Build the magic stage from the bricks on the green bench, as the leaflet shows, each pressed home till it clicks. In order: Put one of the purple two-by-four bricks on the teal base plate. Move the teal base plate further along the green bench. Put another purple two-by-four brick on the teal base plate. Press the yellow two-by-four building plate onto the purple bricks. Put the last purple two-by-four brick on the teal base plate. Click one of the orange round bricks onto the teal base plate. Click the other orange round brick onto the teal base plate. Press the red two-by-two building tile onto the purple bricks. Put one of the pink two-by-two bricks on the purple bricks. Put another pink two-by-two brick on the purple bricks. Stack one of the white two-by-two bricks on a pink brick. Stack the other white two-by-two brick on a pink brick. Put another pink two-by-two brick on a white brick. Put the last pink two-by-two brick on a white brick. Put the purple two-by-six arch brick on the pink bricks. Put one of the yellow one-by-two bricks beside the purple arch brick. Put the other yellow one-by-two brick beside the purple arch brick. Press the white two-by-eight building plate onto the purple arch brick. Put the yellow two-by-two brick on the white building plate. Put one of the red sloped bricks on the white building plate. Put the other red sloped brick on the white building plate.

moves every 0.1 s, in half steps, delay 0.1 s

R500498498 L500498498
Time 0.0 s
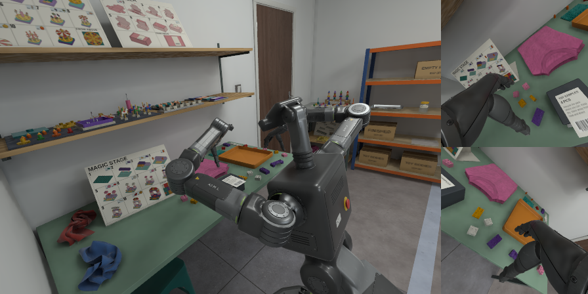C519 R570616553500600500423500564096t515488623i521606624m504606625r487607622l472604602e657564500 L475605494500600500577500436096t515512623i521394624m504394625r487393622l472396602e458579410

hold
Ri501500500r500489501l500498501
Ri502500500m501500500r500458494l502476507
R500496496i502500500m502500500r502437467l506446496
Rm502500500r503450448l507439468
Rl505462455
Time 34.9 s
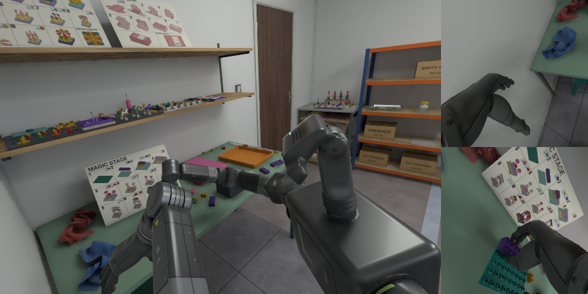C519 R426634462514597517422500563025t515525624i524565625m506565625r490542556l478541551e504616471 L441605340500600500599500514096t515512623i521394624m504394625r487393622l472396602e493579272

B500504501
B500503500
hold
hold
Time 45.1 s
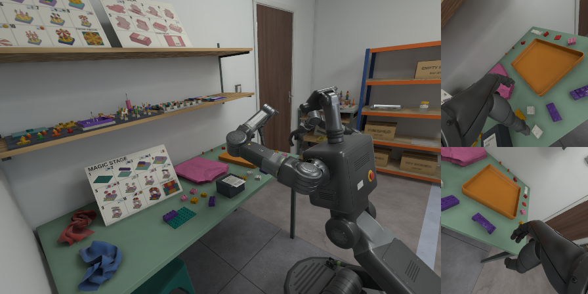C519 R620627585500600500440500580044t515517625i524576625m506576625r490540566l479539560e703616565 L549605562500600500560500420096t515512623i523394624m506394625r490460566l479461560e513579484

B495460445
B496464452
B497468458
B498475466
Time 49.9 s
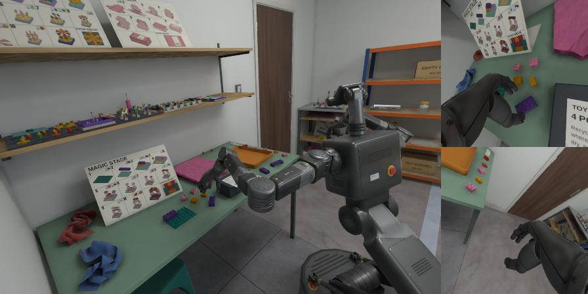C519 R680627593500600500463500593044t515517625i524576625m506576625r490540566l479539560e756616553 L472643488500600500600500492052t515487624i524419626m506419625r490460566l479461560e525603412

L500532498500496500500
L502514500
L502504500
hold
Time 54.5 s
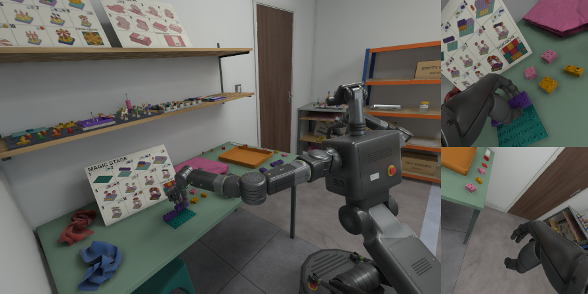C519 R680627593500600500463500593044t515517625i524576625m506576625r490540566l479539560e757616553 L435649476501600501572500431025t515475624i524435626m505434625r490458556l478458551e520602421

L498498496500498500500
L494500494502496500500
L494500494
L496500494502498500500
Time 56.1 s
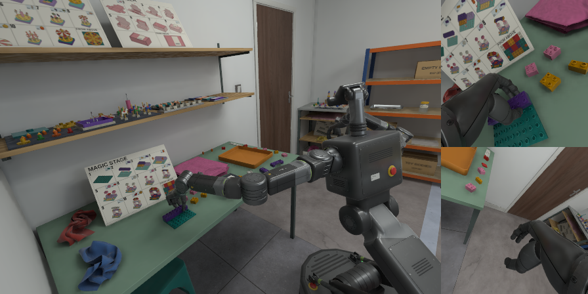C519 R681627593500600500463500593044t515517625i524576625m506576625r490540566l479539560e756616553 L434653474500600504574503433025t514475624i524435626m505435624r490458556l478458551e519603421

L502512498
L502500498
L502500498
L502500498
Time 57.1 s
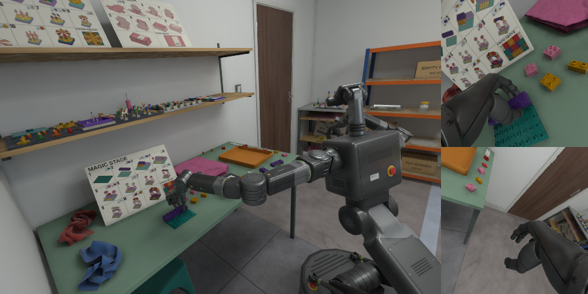C519 R680627593500600500463500593044t515517625i524576625m506576625r490540566l479539560e756616553 L434653474501600503574501433028t514477624i524434626m506434625r490458556l478458551e519603421

L502488500t500501500i500498500m500498500
L502474500t500502500i500497500m500497500
L502460500t501507500i500491500m500492500r500500503l501502502
L502456500t501506500r500501504l500501503
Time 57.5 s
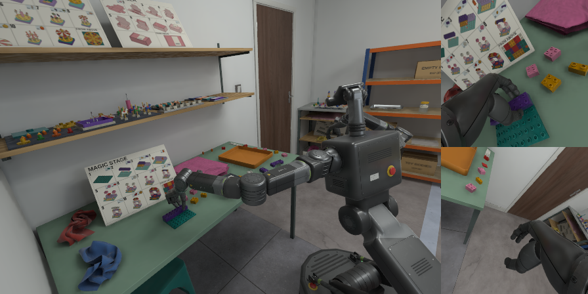C519 R680627593500600500463500593044t515517625i524576625m506576625r490540566l479539560e756616553 L434650474501600503574501433033t514479624i524431626m506431625r490458556l478458551e519603421

L502468500t501503500r500502507l500502506
Lm501498500
Lr500500504l500500503
Lr500500502l501500502
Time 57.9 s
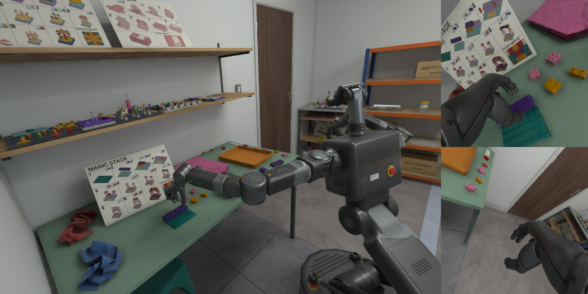C519 R680627593500600500463500593044t515517625i524576625m506576625r490540566l479539560e756616553 L434645474501600503574501433045t515483624i524424626m506424625r490460563l478461557e519602422

Lr500500502
Li499498500
Lt500507501i498491501m499509497
Lt500517502i495481501m498525480
Lt500524500i493478499m499531460
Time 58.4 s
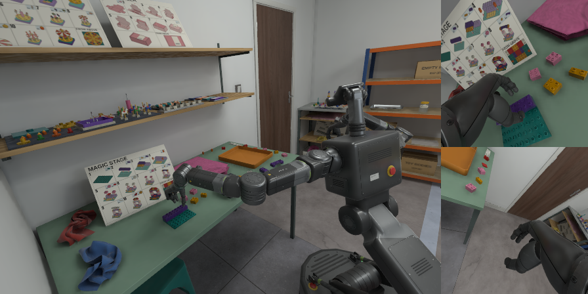C519 R680627593500600500463500593044t515517625i524576625m506576625r490540566l479539560e756616553 L434645474501600503574501432047t515485624i523420626m506426624r490460565l479461559e519602422

Lt500521497i494481496m501520461r500500501l500500501
Li496490497m501508475
Lm501501488
Lm500500493
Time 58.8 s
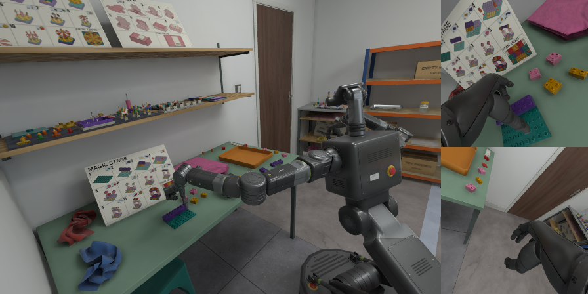C519 R680627593500600500463500593044t515517625i524576625m506576625r490540566l479539560e756616553 L434645474501600503574501433069t515510623i516397625m506456581r490460566l478461560e519602422

Lm500500496
Lt500501500
hold
L502496500t500496501i500501500
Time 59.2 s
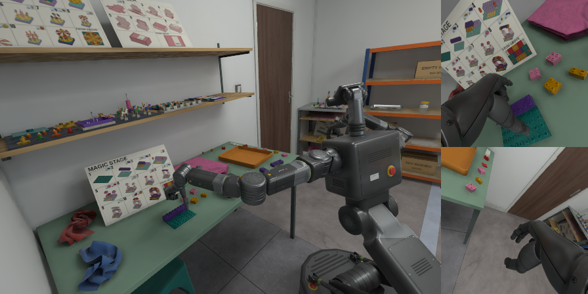C519 R680627593500600500463500593044t515517625i524576625m506576625r490540566l479539560e756616553 L434646474501600503574501433072t515512623i515394624m506456575r490460566l478461560e519602422

L504480500500502500500t500487502i500506502
L506456504500506500500t500484500i500511501
L525442521500514502500t500486496i500515498
L550440546500526502500t500489490i500512496
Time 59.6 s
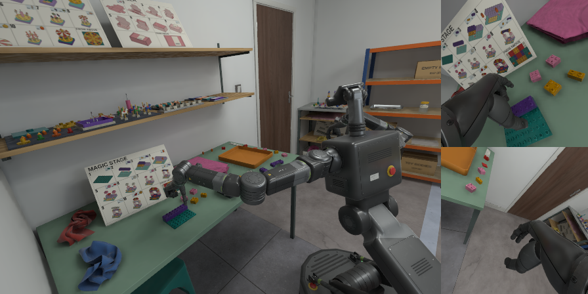C519 R680627593500600500463500593044t515517625i524576625m506576625r490540566l479539560e756616553 L435640475501600503572501431053t515498624i515404626m506457574r490460566l478461560e519602422

L573456565500534500500t501489484i500510489
L585472574500536500500t501492488i501511484
L590488576500536500500t500495492i501509487
L590496578500536500500t500497497i500503494e498508496
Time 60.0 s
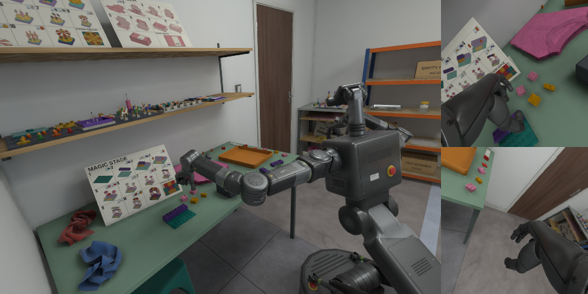C519 R680627593500600500463500593044t515517625i524576625m506576625r490540566l479539560e756616553 L449633487500600502555502416031t516485609i516421611m506457574r490460566l478461560e520602420

L590498580500538500500t499498500i499501501
L588498580500538500500t500501500i500501500
L590498578500536500500t500500499i500501499
L590498578500536500500
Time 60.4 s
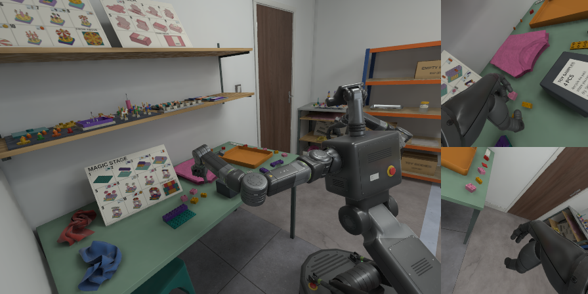C519 R680627593500600500463500593044t515517625i524576625m506576625r490540566l479539560e756616553 L466633503500600501531501405029t516484607i516424608m506457574r490460566l478461560e520603421

L590496578502536498500
L590496580500538498500
L590496578500536500500
L592498578500536500500
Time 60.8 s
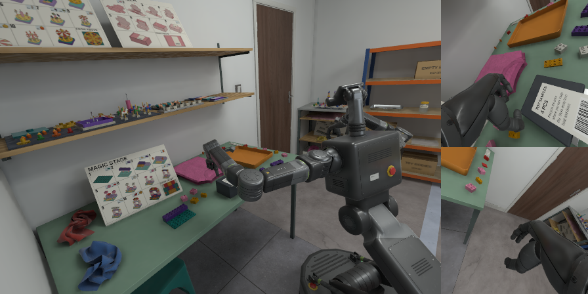C519 R680627593500600500463500593044t515517625i524576625m506576625r490540566l479539560e756616553 L484633519501600501506501400028t516483606i516424607m506457574r490460566l478461560e517601426

L588500576500536500500
L588504578500536500500
L588514576500536500500e483486561
L585528574500536500500e485484563
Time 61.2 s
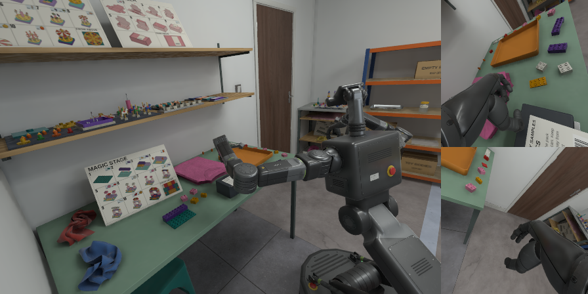C519 R680627594500600500463500593044t515517625i524576625m506576625r490540566l479539560e756616553 L502634535501600500482500402028t516483606i516424607m506457574r490460566l478461560e514599436

L573550563500536502500
L558574549500536500500
L539580530500532500500
L521570515502524500500
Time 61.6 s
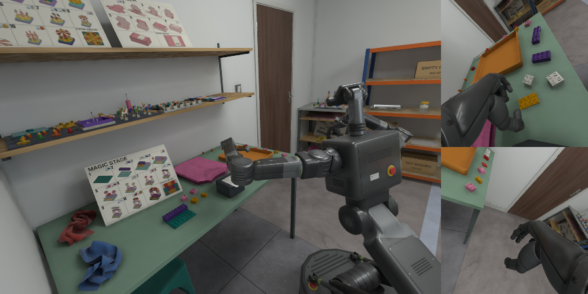C519 R680627594500600500463500593044t515517625i524576625m506576625r490540566l479539560e756616553 L516646547500600499457500410028t516483606i516424607m506457574r490460566l478461560e512598448

L508552504502516500500
L502538500
L500522498
hold
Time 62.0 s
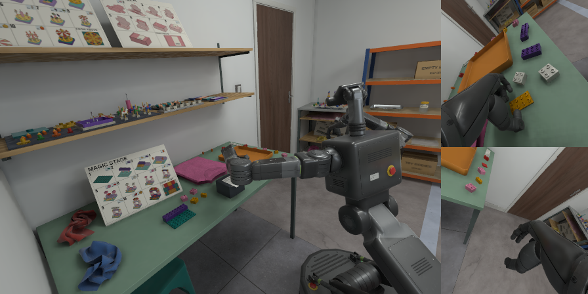C519 R680627594500600500463500593044t515517625i524576625m506576625r490540566l479539560e756616553 L517656548500600500449500414028t516483606i516424607m506457574r490460566l478461560e511600453

hold
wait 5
L502498496
L502500494
L502504492
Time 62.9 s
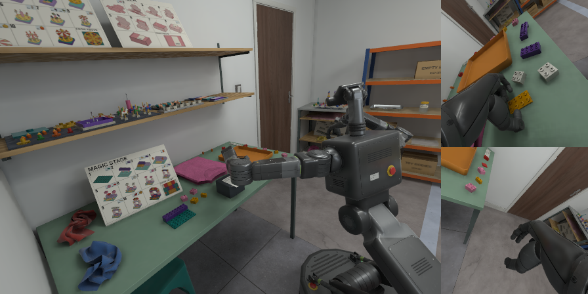C519 R680627594500600500463500593044t515517625i524576625m506576625r490540566l479539560e756616553 L517657548500600500449500414028t516483606i516424607m506457574r490460566l478461560e511601452

L502508492
L502510494
L502510498
L502510500
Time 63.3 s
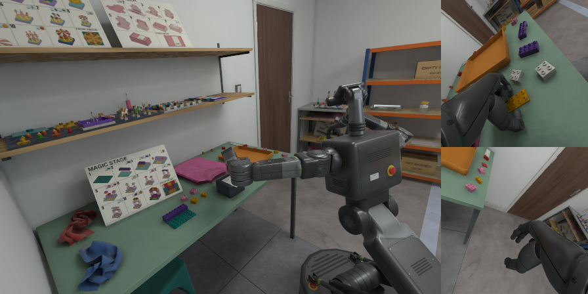C519 R680627594500600500463500593044t515517625i524576625m506576625r490540566l479539560e756616553 L517658547500600500449500414028t516483606i516424607m506457574r490460566l478461560e511601451

L502510500
L500508498
L500508498
L502506498
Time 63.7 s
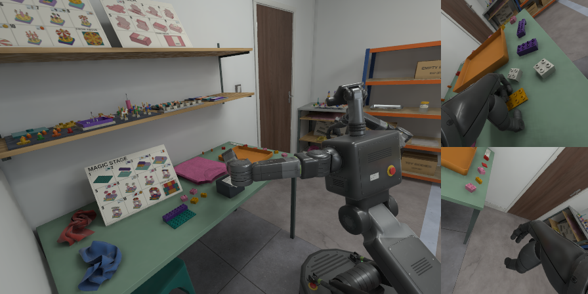C519 R680627594500600500463500593044t515517625i524576625m506576625r490540566l479539560e756616553 L517661547500600500449500414028t516483606i516424607m506457574r490460566l478461560e511602452

L502498498
hold
hold
hold
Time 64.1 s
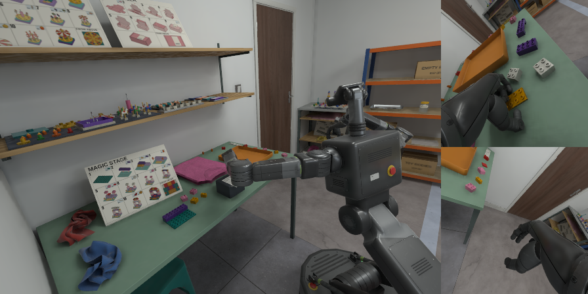C519 R680627594500600500463500593044t515517625i524576625m506576625r490540566l479539560e756616553 L517661547500600500449500414028t516483606i516424607m506457574r490460566l478461560e511602452

Li500499501
hold
Lt500497500i500503500
Lt501495500i501505500
hold
Lt501497500i501505500
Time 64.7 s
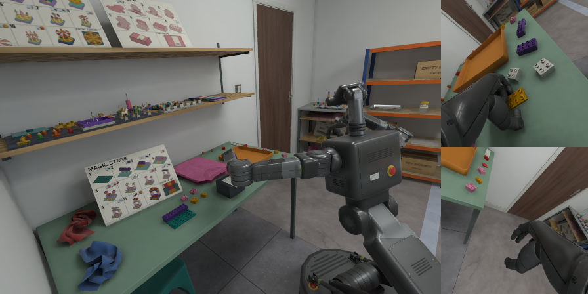C519 R680627594500600500463500593044t515517625i524576625m506576625r490540566l479539560e756616553 L517661547500600500449500414023t516479606i517427607m506457574r490460566l478461560e511602451

Lt500498500i500505500
Li500505500
Lt500498500i500505500
Li500500501
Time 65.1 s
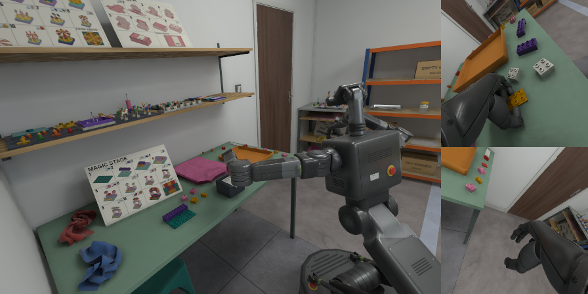C519 R680627594500600500463500593044t515517625i524576625m506576625r490540566l479539560e756616553 L517661547500600500449500414017t517477607i517432608m506457574r490460566l478461560e511602451

Lt500499499i500501499m500500499r500500499l501500499
L500500500t500497498i500503498m500500497r500500497l501500497
Lt500496499i501505498
Lt500495499i501506498m500500497r500500497l501500497
L502500498m500500497r500500497l501500498
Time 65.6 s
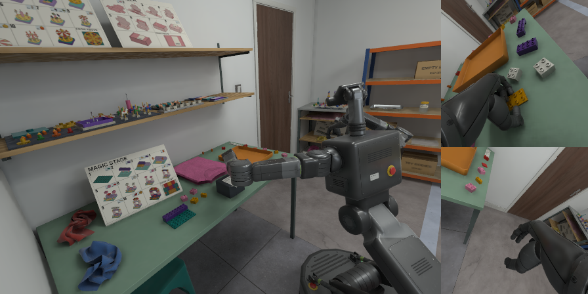C519 R680627594500600500463500593044t515517625i524576625m506576625r490540566l479539560e756616553 L517661547500600500449500414016t517475606i517433607m506457572r490460563l479461557e511602452

L502502498m500500497l501500498
Lm500500497r500500497l500500498
hold
L502500498m500500497r500499497l500500498
hold
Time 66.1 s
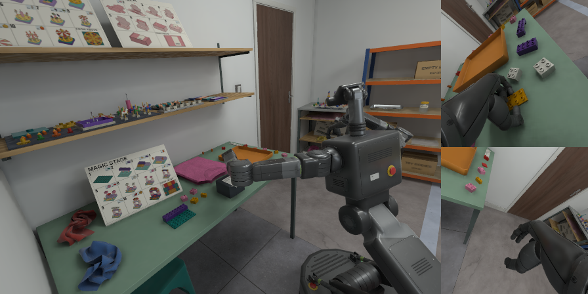C519 R680627594500600500463500593044t515517625i524576625m506576625r490540566l479539560e756616553 L517661547500600500449500414016t517475606i517433607m506457567r490460560l479461554e511602452

Lm500500497r500499498l500499498
hold
hold
Li501506498m500499499r500499499l500499499
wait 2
L500474498500498500500m500499499r499499499
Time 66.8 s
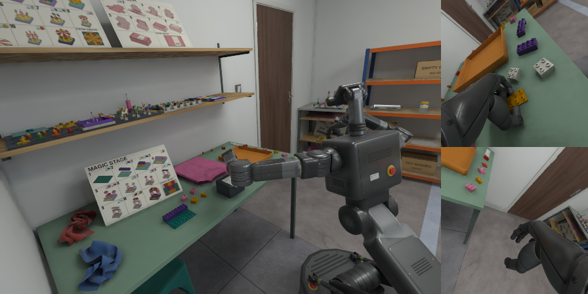C519 R680627594500600500463500593044t515517625i524576625m506576625r490540566l479539560e756616553 L517661547500600500449500414016t517475607i517433607m506456563r490458557l478459551e511602452

L500448496500494500500
L494416490502484502500
L487404481500476500500
L470404463500470500500
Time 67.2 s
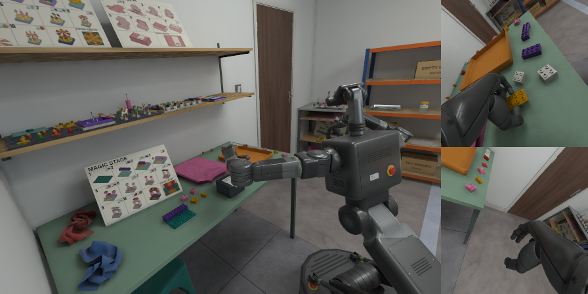C519 R680627594500600500463500593044t515517625i524576625m506576625r490540566l479539560e756616553 L517653546500600500453500412016t517475607i517433607m506455563r490458556l478459551e512600449

L456416446500470500500
L443438431500470500500
L434458421500470500500
L430478415500470500500
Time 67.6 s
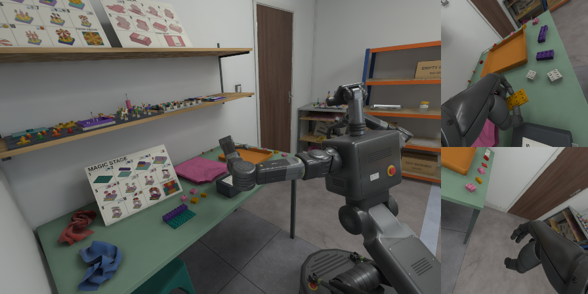C519 R680627594500600500463500593044t515517625i524576625m506576625r490540566l479539560e756616553 L509636536500600501473501404016t517475607i517433607m506455562r489458556l478459551e513599438

L428488413500470500500
L428494413500470500500
L428496413500468500500e522514445
L428498413498470500500e522514453
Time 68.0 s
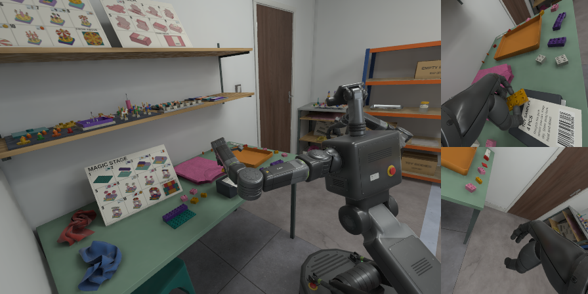C519 R680627594500600500463500593044t515517625i524576625m506576625r490540566l479539560e756616553 L494633520500600501494501400016t517475607i517433607m506455562r489458556l478459551e518601425

L428498413498470500500e522516457
L428498413500470500500
L428500413500468500500
L428498413500468500500
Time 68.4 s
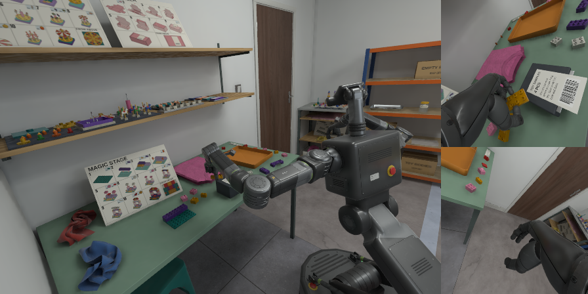C519 R680627593500600500463500593044t515517625i524576625m506576625r490540566l479539560e756616553 L479633502500600501515501401016t517475607i517433607m506455562r489458556l478459551e522604416

L428498413500470500500
L430496415500470502500
L428498413498470502500e509506488
L428500415498470500500e504508496
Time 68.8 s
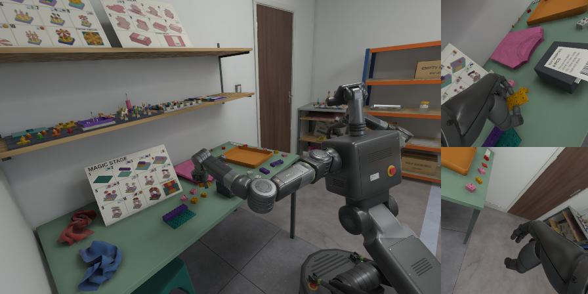C519 R680627593500600500463500593044t515517625i524576625m506576625r490540566l479539560e756616553 L464633485501600502536501407016t517475607i517433608m506455562r489458556l478459551e526604411

L430508417500470500500
L430522417500468500500
L436538421500468500500
L447558436498470500500
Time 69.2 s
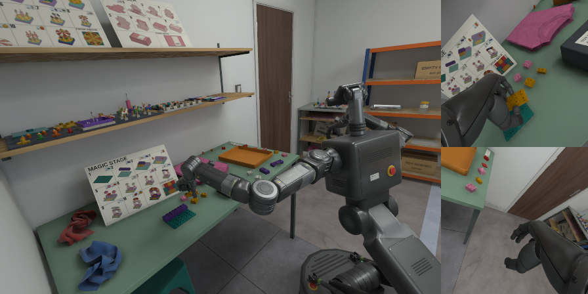C519 R680627593500600500463500593044t515517625i524576625m506576625r490540566l479539560e756616553 L449636468501600502555501416016t517475607i517433608m506455562r489458556l478459551e526605410

L462574454498472502500
L479572473498476502500
L491560486500482502500
L498542498500490502500
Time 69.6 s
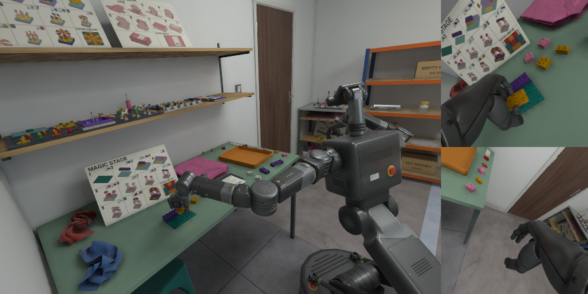C519 R680627593500600500463500593044t515517625i524576625m506576625r490540566l479539560e756616553 L441649457501600501570500429016t517475607i517433608m506455562r489458556l478459551e527605409

L500530500
L502516500500498500500
hold
hold
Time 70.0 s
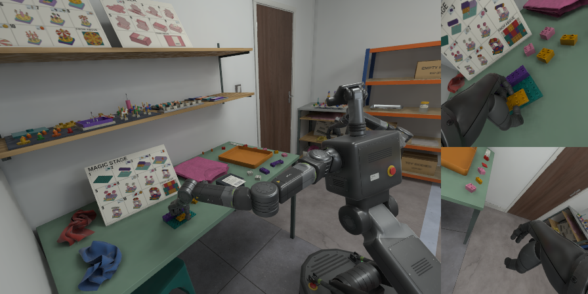C519 R680627593500600500463500593044t515517625i524576625m506576625r490540566l479539560e756616553 L440656457500600501573501432016t517475607i517433608m506455562r489458556l478459551e527606409

hold
hold
hold
L502496504
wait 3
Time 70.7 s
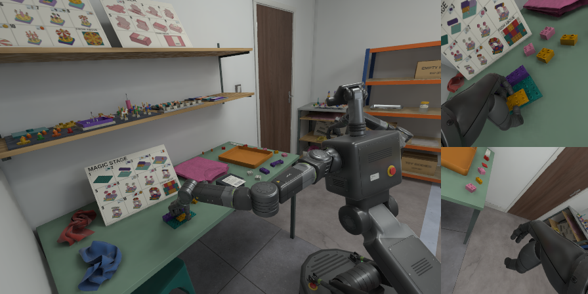C519 R680627593500600500463500593044t515517625i524576625m506576625r490540566l479539560e756616553 L440656457501600501574500432016t517475607i517433608m506455562r489458556l478459551e527606409

hold
L500500498506500496500
L498500496510500494500
L498500496510500492500
L500498498508500494500
